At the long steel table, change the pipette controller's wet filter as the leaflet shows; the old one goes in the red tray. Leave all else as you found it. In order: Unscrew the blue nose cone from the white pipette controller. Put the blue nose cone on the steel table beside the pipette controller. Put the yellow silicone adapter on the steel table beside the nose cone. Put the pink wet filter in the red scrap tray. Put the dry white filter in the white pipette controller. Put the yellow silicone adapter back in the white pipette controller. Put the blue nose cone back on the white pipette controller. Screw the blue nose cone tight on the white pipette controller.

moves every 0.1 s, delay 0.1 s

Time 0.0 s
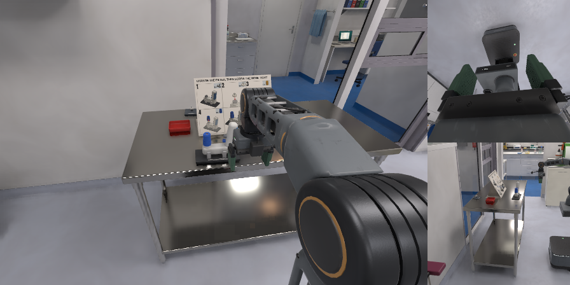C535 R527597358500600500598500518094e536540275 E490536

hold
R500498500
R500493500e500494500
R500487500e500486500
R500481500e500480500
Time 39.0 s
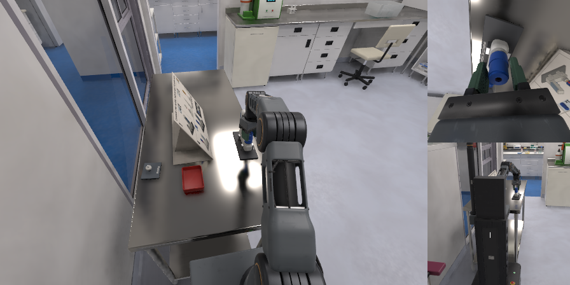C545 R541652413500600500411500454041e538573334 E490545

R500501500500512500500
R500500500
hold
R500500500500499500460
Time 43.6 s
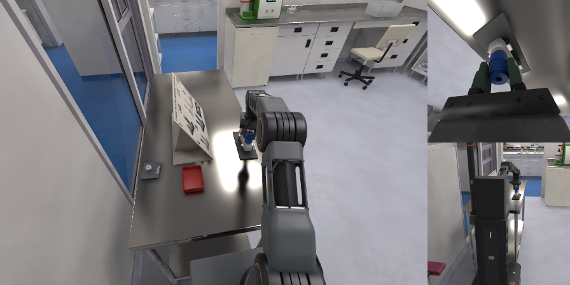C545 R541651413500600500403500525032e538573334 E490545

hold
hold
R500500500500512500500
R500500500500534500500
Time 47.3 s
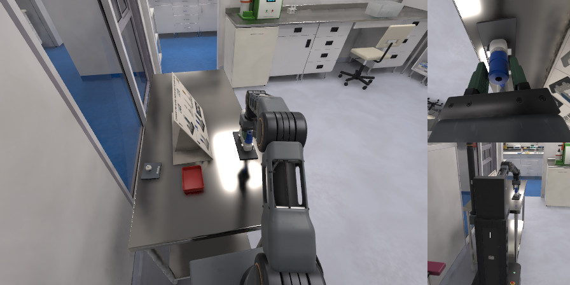C545 R541651413500600500402500482041e539573334 E490545

R501501500
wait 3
R500500500500500500460
hold
hold
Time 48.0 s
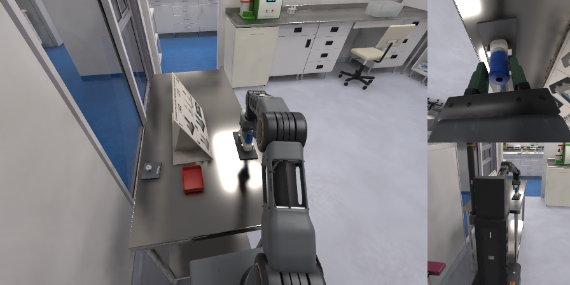C545 R542651413500600500402500482041e539573334 E490545

hold
R500500500
hold
R500500500500488500500
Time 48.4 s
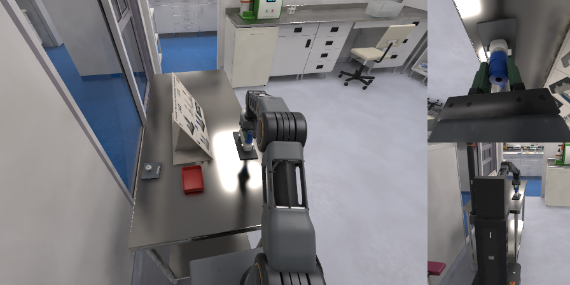C545 R541651413500600500402500482031e539573334 E490545

R500500500500466500500
R500500500500450500500
R500500500500445500500
R500500500500445500500
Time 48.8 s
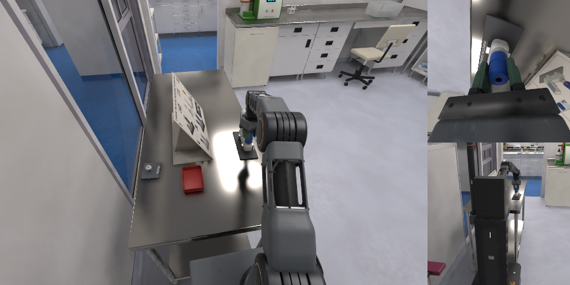C545 R541651413500600500425500434031e539573334 E490545

R500499500500445500500
R500499500500444500500
R500499500500444500500
R500499500499445500500
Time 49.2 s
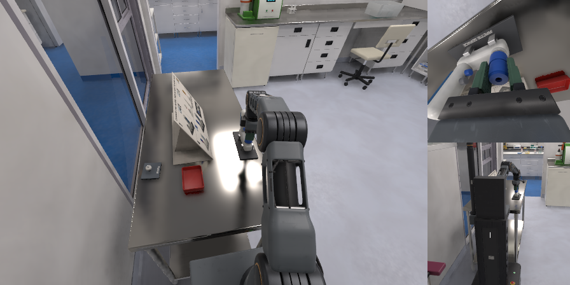C545 R541651413500600500498500400031e539573334 E490545

R500499500499445500500
R500499500500444500500
R500499500500445500500
R500499500500445499500
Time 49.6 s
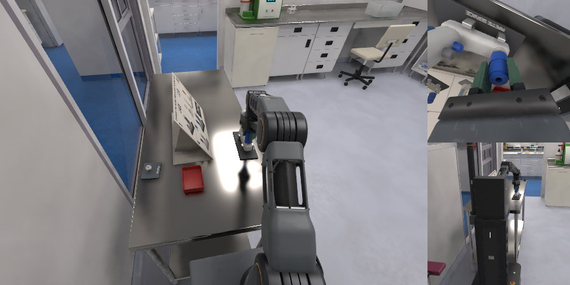C545 R541651413499600500572501431031e539573334 E490545

R499499500500444499500
R499499500500445499500
R500498500500445499500
R500498500500444499500
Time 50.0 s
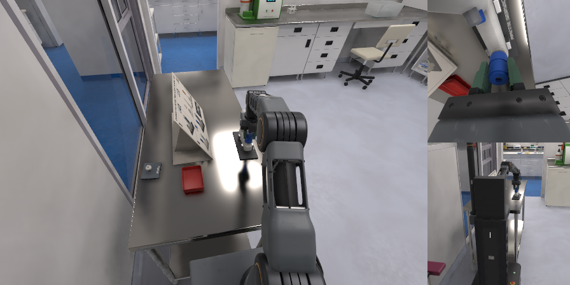C545 R541651413499600500600501506031e539573334 E490545

R500497500500444499500
R500498500499457500500
R500499500499480500500
R500500500500495500500
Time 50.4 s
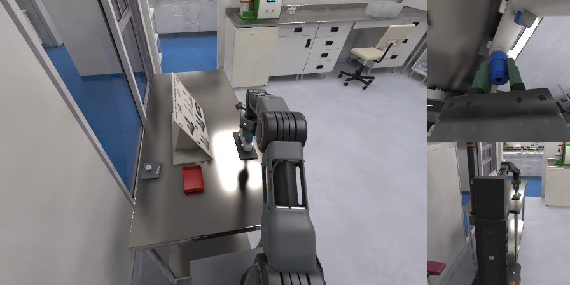C545 R541650413500600499573501568031e539573334 E490545

hold
hold
R500494500500505500500
R500486500500511500500
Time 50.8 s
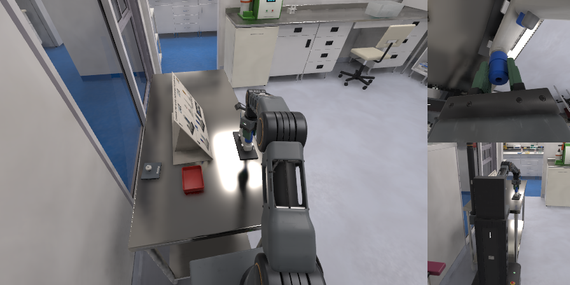C545 R541650413500600500573500569031e538573334 E490545

R500475500500513500500
R499469498500513500500
R495470493500514500500
R488477486500514500500
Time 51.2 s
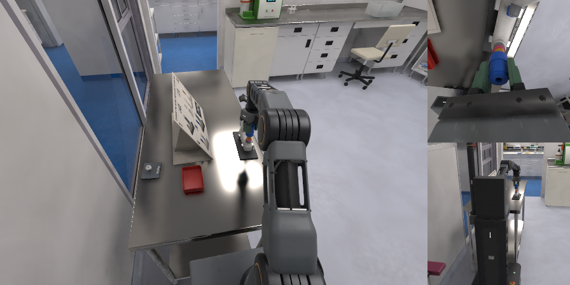C545 R541639412500600500585500553031e538570331 E490545

R480493476500513500500
R475510469500512500500
R476526470500513500500
R479537474499513500500
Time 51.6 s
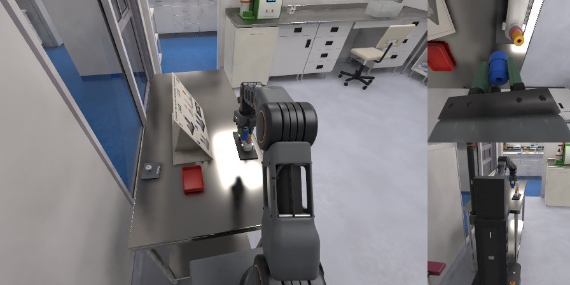C545 R532639402500600501594500535031e535560324 E490545

R483545479499513500500
R486547483500513501500
R490547488500513501500
R494546492500513500500
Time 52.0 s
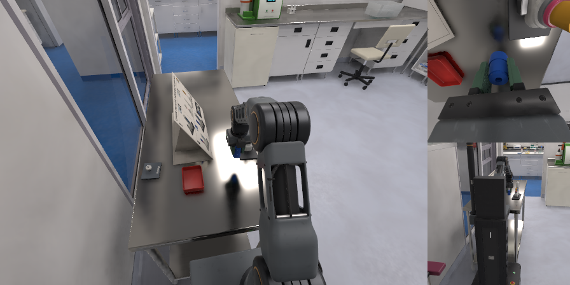C545 R525658393500600500599500516031e532560324 E490545

R497536496500513500500
R499522498501512500500
R500510499501507500500
R500502500500502500500
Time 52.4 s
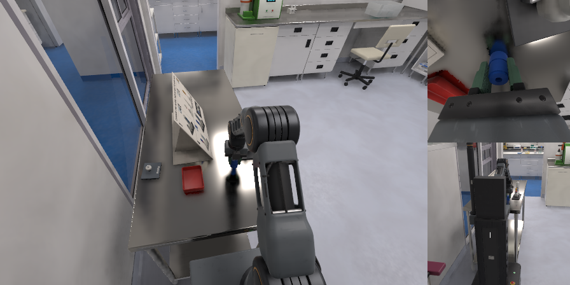C545 R524671391500600500600500498031e530566329 E490545

hold
hold
R500502500500500500515
R500502500500500500513
hold
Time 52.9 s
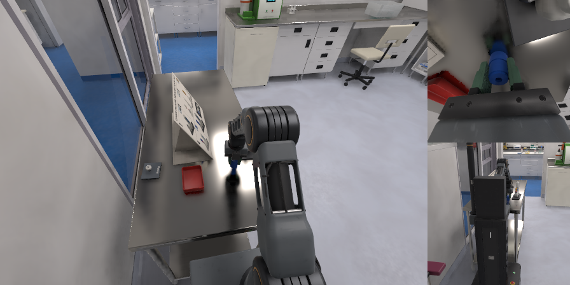C545 R524671391500600500600500497031e530566329 E490545

hold
hold
hold
hold
hold
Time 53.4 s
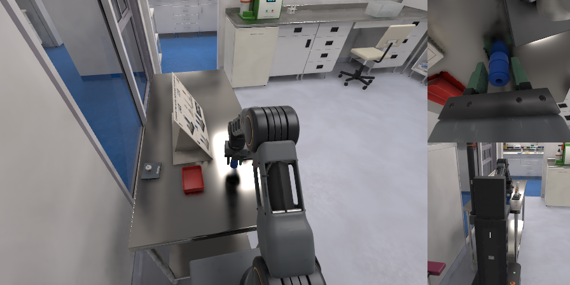C545 R524672391500600500600500497044e530566329 E490545

R500485500500500500490
R501470501
R503459503
R507455508
